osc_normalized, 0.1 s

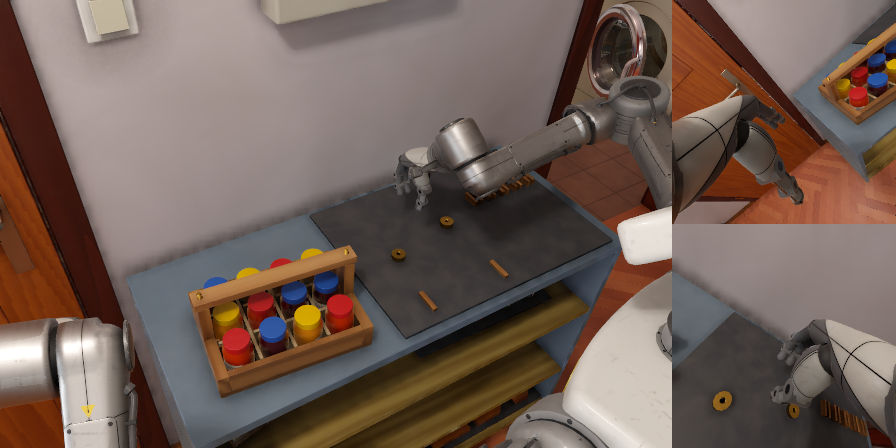R 643 -210 134, 0 0 -100, 96 -27 1, 43, tips 14 21 134, 26 80 135, 7 81 135, -11 43 72. L 548 517 265, 0 0 -100, -94 34 0, 104, tips 9 10 133, 26 -112 135, 7 -113 135, -11 -43 71. Base. Camera 18 555 944, 55 -49 -68, -65 -76 2

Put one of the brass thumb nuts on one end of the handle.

[-0.038, -0.127, -0.049, 0.004, 0.005, 0.008, 0.17, 0.000, 0.000, 0.000, 0.000, 0.000, 0.000, 0.000, 0.000, 0.000, 0.000, 0.000, 0.000, 0.000, 0.000, 0.000, 0.000, 0.000, 0.000, -1.00, 0.000, 0.000, 0.000, 0.000, 0.000, 0.000, 0.000, 0.000, 0.000, 0.000, 0.000, 0.000, 0.000, 0.000, 0.000]
